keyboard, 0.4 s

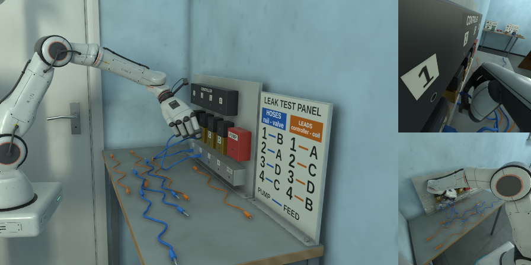R -4 315 1342, 42 90 15, 35 -1 -94, 0, tips 23 55 155, 26 81 157, 9 64 89, -14 61 79, -32 60 72. Base. Camera 436, 0 21 98, 100 -2 0

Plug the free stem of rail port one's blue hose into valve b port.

> d6 r1 w2 l1
